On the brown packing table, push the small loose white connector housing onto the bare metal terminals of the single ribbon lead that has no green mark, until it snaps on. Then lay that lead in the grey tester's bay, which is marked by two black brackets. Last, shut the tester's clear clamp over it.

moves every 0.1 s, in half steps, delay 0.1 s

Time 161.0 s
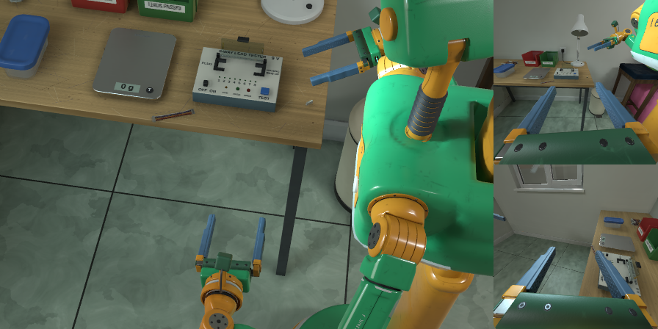C554 R538793524407532485488510599080e613798493 L502797434515517597598488487080e541790362

hold
R500500502
R494502507498502502500
R482504517494508507500e502500500 L502500500
R472506527492514510500e504496501
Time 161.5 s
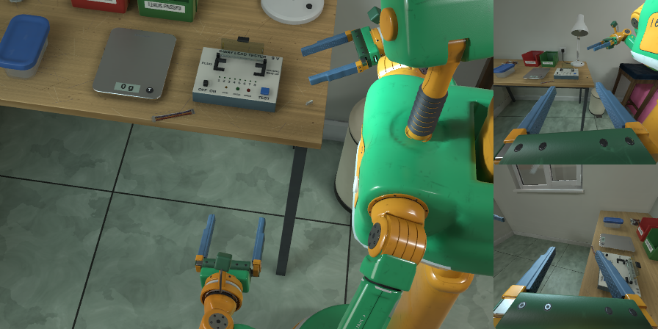C554 R537793525406531486489512599080e613798493 L502797434515517597598488487080e541790362

R464514535488518510500e503496503
R458526544485524511500e501496504
R453540549483530511500e503496503
R453558549484534507500e505496503
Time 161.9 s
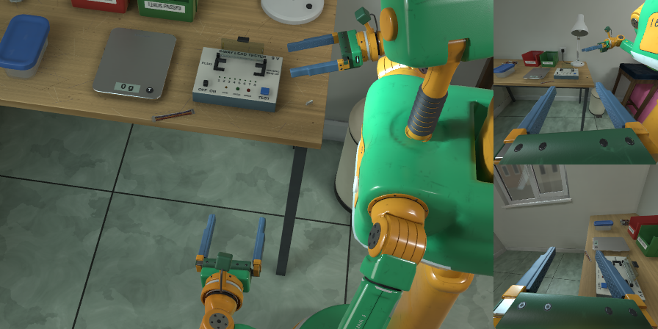C554 R529796532403523494499519598080e613797494 L502797434515517597598488487080e542790362

R458576542485536501500e505494503
R470592533489538496500e508492502
R486594526493540494500e512486503
R509584524499540494500e519480506
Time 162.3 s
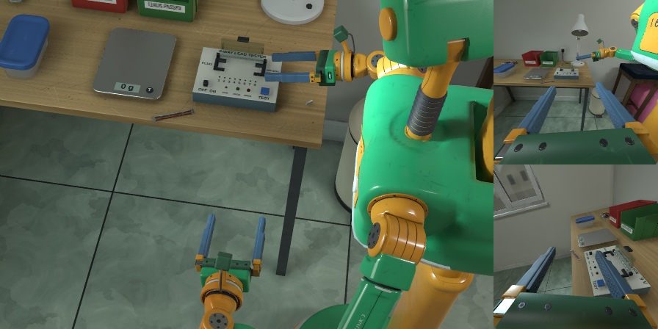C554 R520810541403521516521530593080e613797495 L502797434515517597598488487080e542790362

R534578524503542488500e523474509
R555582522502542482500e526472512
R572584518503540476500e523472515
R584582510506538473500e521472517
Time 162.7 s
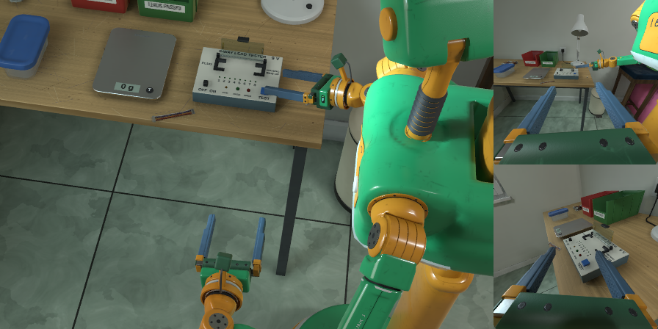C554 R526829547416528546553527580080e617793496 L502797434515517597598488487080e542790362

R593578504507534469500e518474512
R590564499507528469500e514478511
R583550495506522471500e510482508
R569538494505518475500e509486506
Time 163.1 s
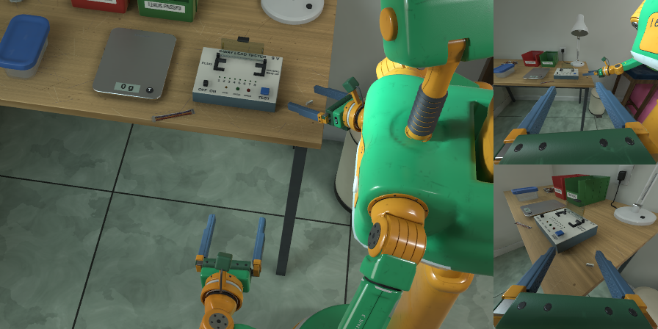C554 R544843547436540565574510567080e621788498 L502797434515517597598488487080e541790362

R550526496504512480500e505492505
R527514498500506490500e503496503
hold
R502502500
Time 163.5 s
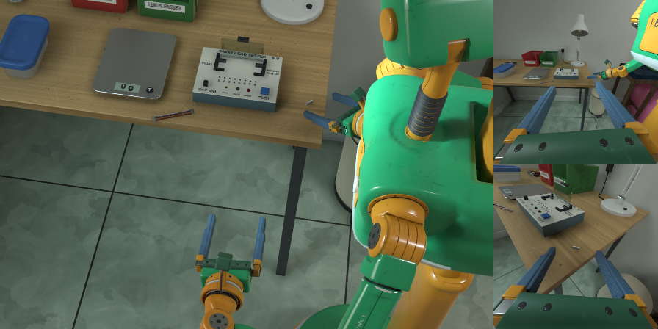C554 R552848546445545571579500561080e622786499 L502797434515517597598488487080e542790362

hold
hold
R494500511498506498482
R487504522495512495460
R479508530491516494465
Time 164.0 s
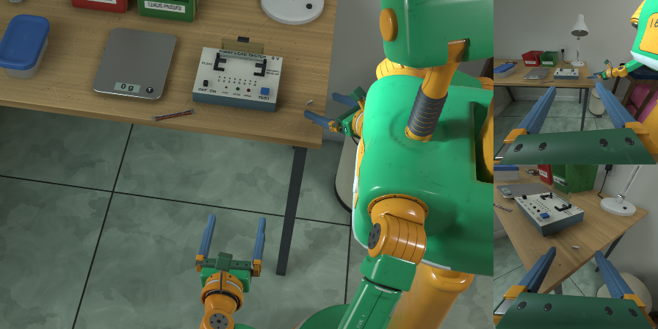C554 R552848547447546571580500560068e622787499 L502797434515517597598488487080e541790362

R476510536489516494481
R482512529493510494500
R490510516497504497500
R497504505
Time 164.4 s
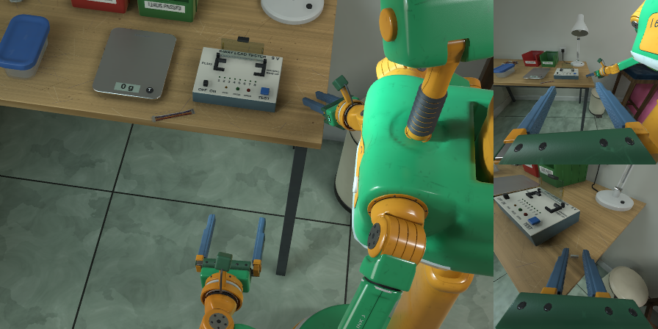C554 R548850554457553573586500551027e616792504 L502797434515517597598488487080e542790362

R500500502
hold
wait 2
R500502498
R500504498
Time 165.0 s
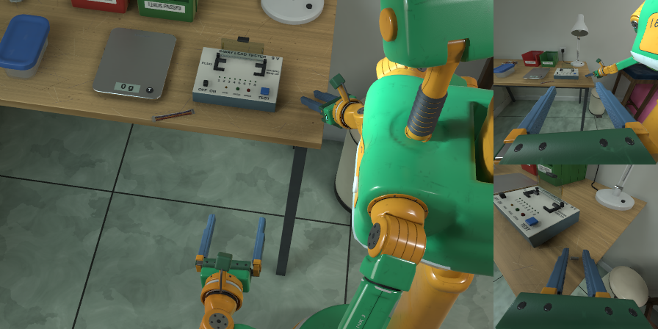C554 R547851555457553573586500551027e616792505 L502797434515517597598488487080e542790362

R500506498
R500506500
R500506500
R500506500
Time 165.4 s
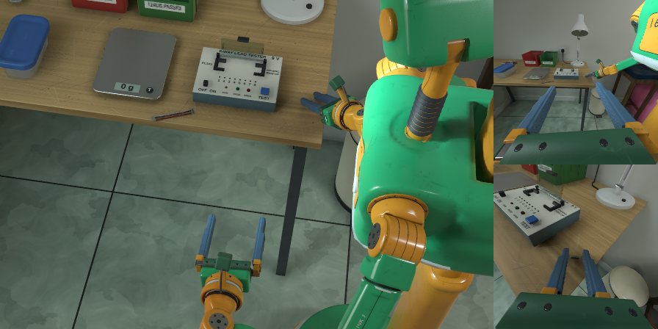C554 R547852554457553573586500551027e615793505 L502797434515517597598488487080e541790362

R502506498
R502506498
R500506500
R500506500
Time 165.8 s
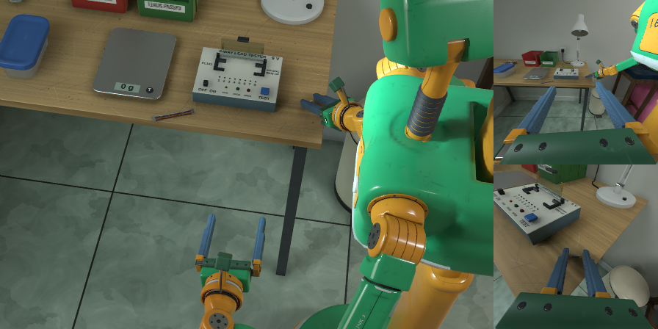C554 R547853554457553573586500551027e615793504 L502797434515517597598488487080e541790362

R500506500
R500508498
R500500500
hold
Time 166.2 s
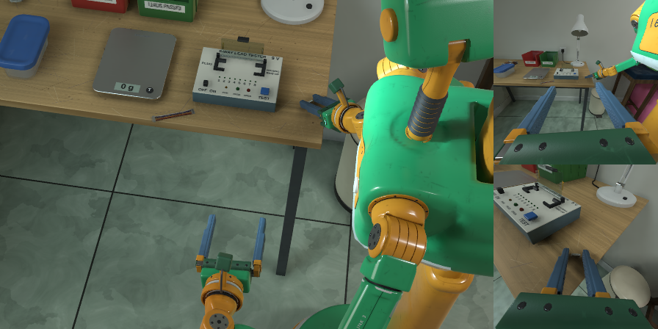C554 R547854554457553573586500551027e614794504 L502797434515517597598488487080e541790362

hold
hold
hold
hold
R502500500500500500473
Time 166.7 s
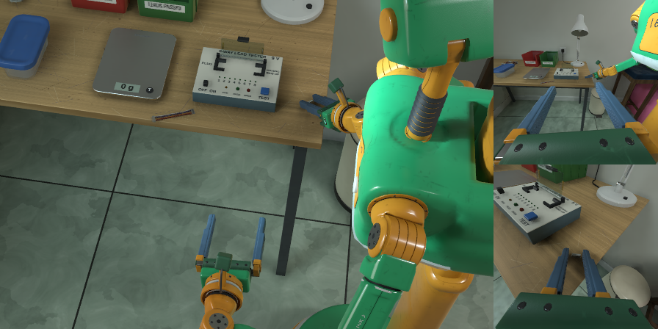C554 R547854554457553573586500551027e614794504 L502797434515517597598488487080e542790362

hold
R502502500
hold
hold
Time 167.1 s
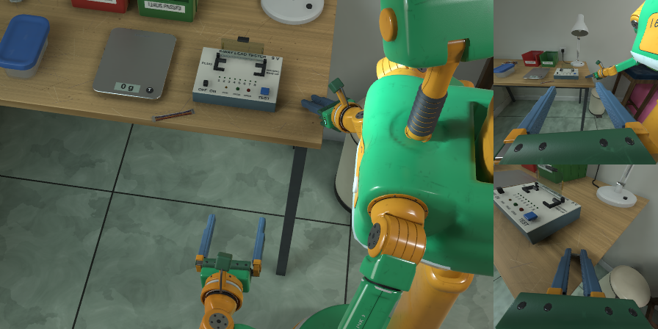C554 R547854554457553573586500551018e614794504 L502797434515517597598488487080e541790362

hold
R500490498500494500500
R497478495500486500500
R489474483500474500500
R480478469500464500500
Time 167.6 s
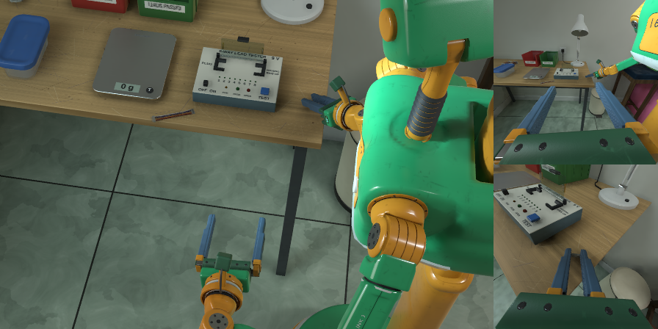C554 R547852554455553572584500554018e616791506 L502797434515517597598488487080e541790362

R474482458500456500500
R472488451500452502500
R472494451500452502500
R472500451500452500500
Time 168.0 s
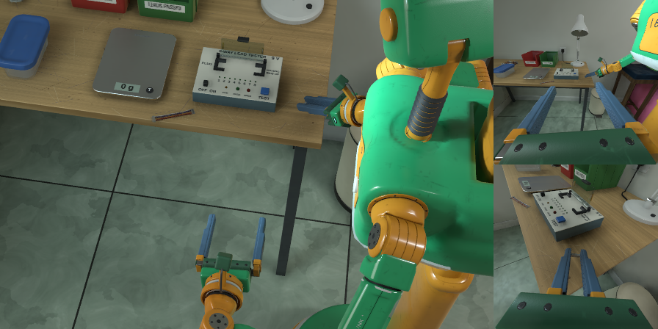C554 R541848546435553554564500577018e620784510 L502797434515517597598488487080e541790362

R467506452500450500500
R465510454498450502500e498534453
R472516459498456500500e488560414
R481518463498464500500e478554432
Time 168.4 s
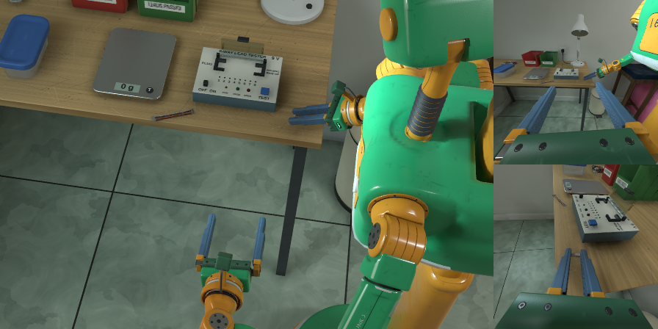C554 R534848536420553528532500595018e620785507 L502797434515517597598488487080e541790362

R491520476498480500500e480532469
R496518491498492500500e488516491
R500512498
hold
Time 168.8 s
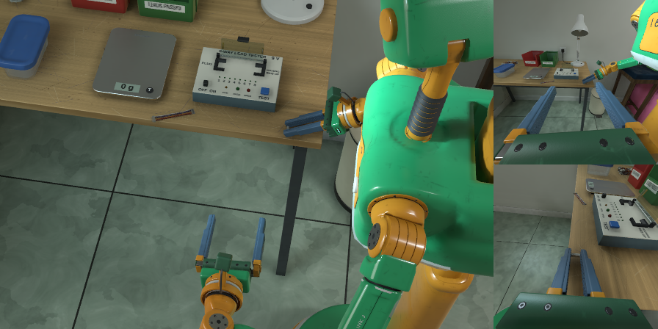C554 R532852531416553514516500599018e617794497 L502797434515517597598488487080e542790362

hold
hold
hold
R500502500
R500504500
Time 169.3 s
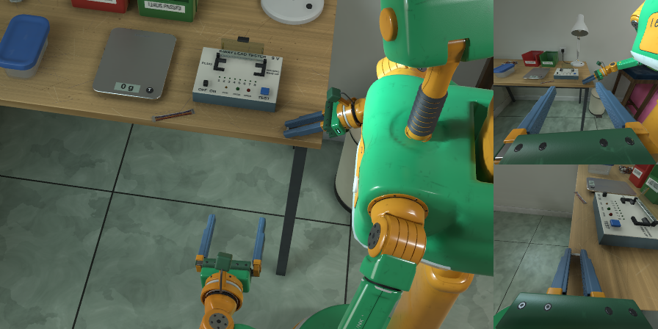C554 R532853531416553514516500599018e616794497 L502797434515517597598488487080e542790362

R500506500
R502506500
R502506500
R502508500
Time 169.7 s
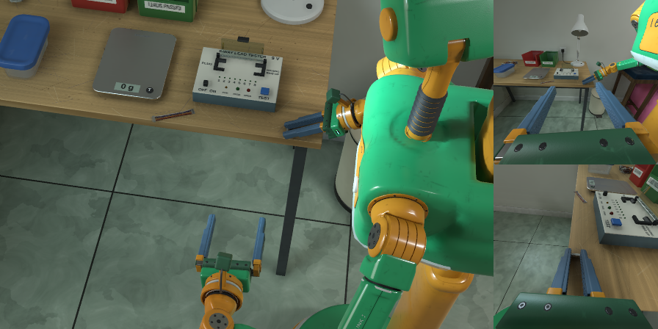C554 R531854531416553514516500599018e616795497 L502797434515517597598488487080e542790362

R502500500
hold
hold
hold
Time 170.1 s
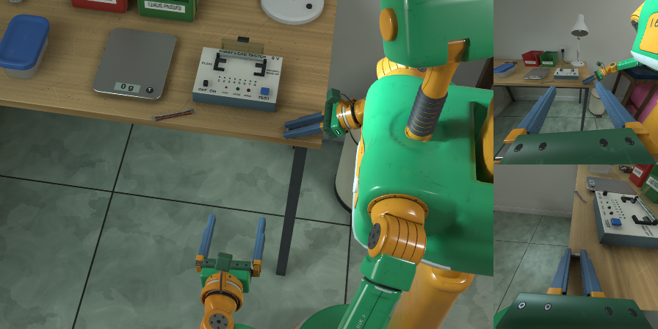C554 R532854531416553514516500599018e616794497 L502797434515517597598488487080e542790362

hold
hold
R500500500500500500515
R500500500500500500510
hold
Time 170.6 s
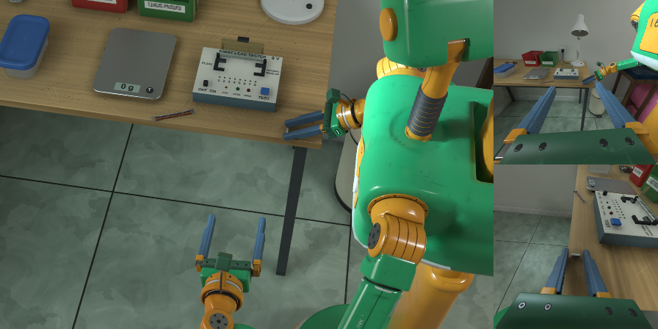C554 R532854531416553514516500599033e616794497 L502797434515517597598488487080e542790362

hold
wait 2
R500488500 L507500514500500502497
R494472499500498498500 L512502531498500502488
R479456493501496494500e515474536 L520504551498500502500
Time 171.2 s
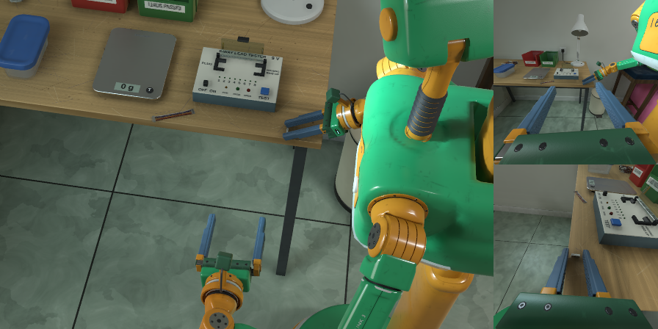C554 R531853531417553514516500599028e616794498 L502797435515517597598488487077e542790362

R464446488499494494500e501496513 L524504567497502503500
R448438485500492490503e480526489 L530506580497502505490
R433438479499488484500e455546501 L534508591495500505500
R424436482500486480500 L536508600495500505491
